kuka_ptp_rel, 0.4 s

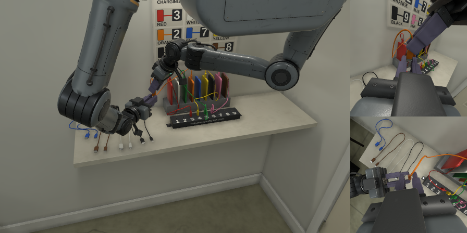R joints 4 -5 -49 89 7 -66 -2, 401 151 1004, 36 35 -87, 70 -71 0, 21. L joints -13 27 -23 74 -20 44 6, 396 163 959, 70 -71 1, -71 -70 1, 15. Torso joints 748. Base. Camera -553 337 1514, 80 -23 -56, -27 -96 1

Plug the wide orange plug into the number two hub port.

R: PTP_REL {A1 0.31, A2 -0.57, A3 0.31, A4 -1.90, A5 -0.31, A6 1.26, A7 0.05}
L: GRIP(0.0)
